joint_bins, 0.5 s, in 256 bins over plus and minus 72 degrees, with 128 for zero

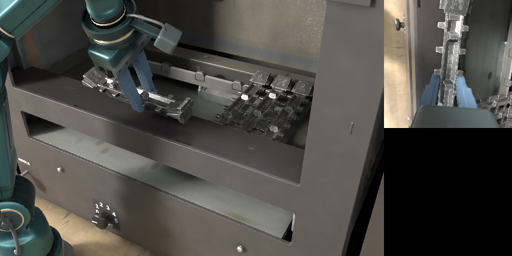R joints 0 0 56 21 110 -123, 227 40 148, 21 34 -92, 69 61 38, 22. Camera 173 -541 489, 18 80 -57, 97 -24 -3

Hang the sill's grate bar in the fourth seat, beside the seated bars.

101 143 110 104 118 196 0
